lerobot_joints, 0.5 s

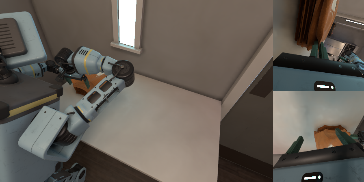R joints 132 25 -87 123 -81 91 -89, 377 -58 279, 18 0 -98, -13 99 -3, 110. L joints 75 45 -62 70 139 -62 -2, 571 191 90, 8 -94 -34, 3 -34 94, 7. Torso joints 426. Base. Camera -114 -595 887, 67 23 -70, 38 -92 5
{"right_j1.pos": 132.3, "right_j2.pos": 25.0, "right_j3.pos": -87.4, "right_j4.pos": 123.1, "right_j5.pos": -81.1, "right_j6.pos": 91.4, "right_j7.pos": -89.0, "right_grip.pos": 100, "left_j1.pos": 75.4, "left_j2.pos": 44.7, "left_j3.pos": -62.3, "left_j4.pos": 69.9, "left_j5.pos": 138.5, "left_j6.pos": -62.3, "left_j7.pos": -1.7, "left_grip.pos": 7, "t1.pos": 425.9, "forward.pos": 0.0, "left.pos": 0.0, "turn_left.pos": 0.0}

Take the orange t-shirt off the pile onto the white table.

{"right_j1.pos": 132.3, "right_j2.pos": 24.9, "right_j3.pos": -87.8, "right_j4.pos": 122.9, "right_j5.pos": -80.8, "right_j6.pos": 91.5, "right_j7.pos": -84.1, "right_grip.pos": 100, "left_j1.pos": 76.0, "left_j2.pos": 45.7, "left_j3.pos": -62.6, "left_j4.pos": 71.6, "left_j5.pos": 137.9, "left_j6.pos": -61.8, "left_j7.pos": -0.3, "left_grip.pos": 7, "t1.pos": 425.9, "forward.pos": 0.2, "left.pos": -0.1, "turn_left.pos": 0.0}
